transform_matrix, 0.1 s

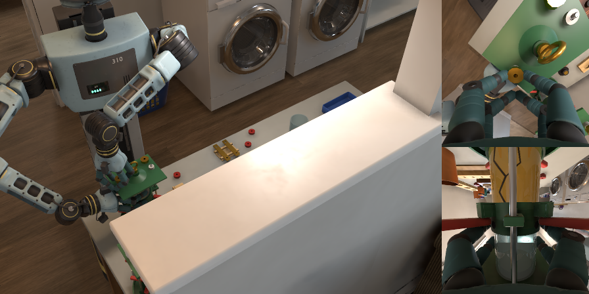R 415 -36 155, -15 97 -21, -99 -15 0, 68, tips 19 -42 131, 19 43 131, -19 38 131, -19 -38 131. L 439 -95 244, 0 0 -100, 59 81 0, 18, tips 19 18 130, 19 -17 131, -19 -5 127, -19 6 127. Base. Camera 1429 -202 1343, -64 29 -71, 42 91 -2
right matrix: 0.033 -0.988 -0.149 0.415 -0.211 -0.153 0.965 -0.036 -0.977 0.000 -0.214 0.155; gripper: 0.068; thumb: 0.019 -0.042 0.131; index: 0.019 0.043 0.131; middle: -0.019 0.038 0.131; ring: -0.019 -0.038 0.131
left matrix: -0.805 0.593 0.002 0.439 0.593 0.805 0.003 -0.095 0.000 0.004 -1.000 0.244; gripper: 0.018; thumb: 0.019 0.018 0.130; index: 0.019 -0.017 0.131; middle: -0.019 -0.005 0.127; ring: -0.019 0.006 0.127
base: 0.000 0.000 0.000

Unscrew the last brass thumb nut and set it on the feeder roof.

right matrix: 0.032 -0.988 -0.149 0.415 -0.207 -0.153 0.966 -0.036 -0.978 0.000 -0.209 0.156; gripper: 0.053; thumb: 0.018 -0.008 0.125; index: 0.024 -0.007 0.114; middle: -0.014 -0.008 0.113; ring: -0.014 0.008 0.114
left matrix: -0.946 0.323 0.000 0.441 0.323 0.946 0.005 -0.090 0.002 0.004 -1.000 0.245; gripper: 0.003; thumb: 0.019 0.009 0.127; index: 0.019 -0.001 0.125; middle: -0.019 0.000 0.125; ring: -0.019 0.000 0.125
